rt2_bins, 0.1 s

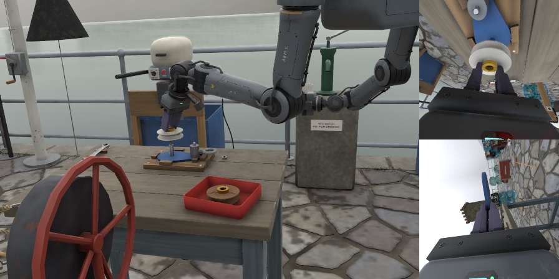R 566 -238 106, 80 60 0, 0 0 -100, 8. L 539 353 136, 43 9 -90, -21 98 0, 31. Base. Camera -643 1015 507, 78 -55 -30, -59 -81 -6

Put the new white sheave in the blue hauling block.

0 128 128 128 128 128 128 255 128 128 126 128 128 128 197 128 128 128
